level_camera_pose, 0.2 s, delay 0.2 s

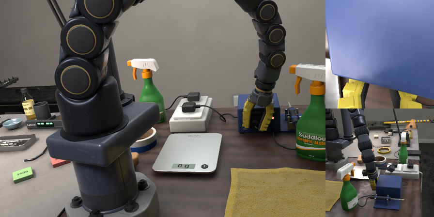R 190 334 724, -21 97 13, 94 24 -24, 19. Camera 374, -5 34 94, 99 13 0
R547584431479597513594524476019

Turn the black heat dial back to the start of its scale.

R546584431518598502595483476014
